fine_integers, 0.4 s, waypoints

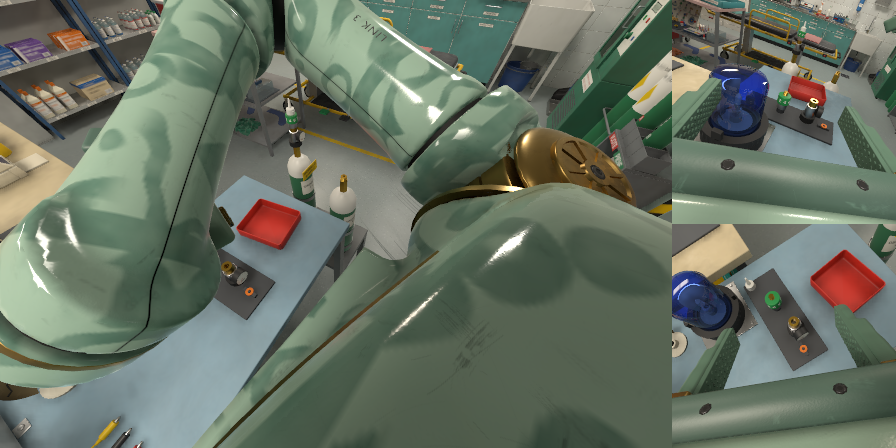R 348 -52 319, 70 -15 -70, -22 -98 0, 90. L 426 266 238, 41 -91 -7, -91 -42 4, 110. Base. Camera 89 -56 573, 36 -45 -82, -78 -63 0
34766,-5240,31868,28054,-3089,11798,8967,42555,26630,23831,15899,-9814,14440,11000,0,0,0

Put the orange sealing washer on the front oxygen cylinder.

34760,-5190,27552,28067,-3092,11788,5303,42545,26625,23837,15897,-9815,14443,11000,0,5,-1
